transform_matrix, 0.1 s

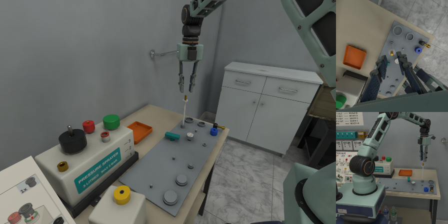R 504 -331 985, -1 0 -100, -77 -64 1, 30. Base. Camera 224 315 1232, 44 -76 -47, -86 -51 3
matrix: 0.638 -0.770 -0.008 0.504 -0.770 -0.638 0.001 -0.331 -0.006 0.005 -1.000 0.985; gripper: 0.030
base: 0.000 0.000 0.000

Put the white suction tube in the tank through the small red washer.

matrix: 0.637 -0.771 -0.008 0.505 -0.771 -0.637 0.000 -0.332 -0.005 0.006 -1.000 0.979
